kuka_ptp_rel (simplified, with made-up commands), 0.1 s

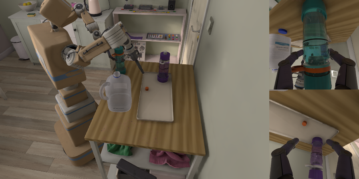R joints 143 45 -130 123 -75 3 91, 417 -379 158, 34 -21 -91, 38 92 -7, 79, tips 0 -53 146, 0 43 147. L joints 111 4 -115 108 -14 -20 27, 387 -146 145, 29 -79 -55, 94 34 1, 65, tips 0 46 146, 0 -36 146. Torso joints 394. Base. Camera -199 -1179 847, 43 62 -66, 81 -59 -3

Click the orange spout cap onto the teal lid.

R: PTP_REL {A1 -1.78, A2 1.49, A3 -3.07, A4 -3.29, A5 1.95, A6 -1.06, A7 -2.54}
R: GRIP(61.2)
R: SET_thumb({thumb_x 0.0, thumb_y 2.6, thumb_z 0.0})
R: SET_index({index_x 0.0, index_y -3.6, index_z 0.0})
L: PTP_REL {A1 -0.08, A2 0.02, A3 -0.05, A4 0.01, A5 0.07, A6 -0.04, A7 -0.09}
L: GRIP(50.3)
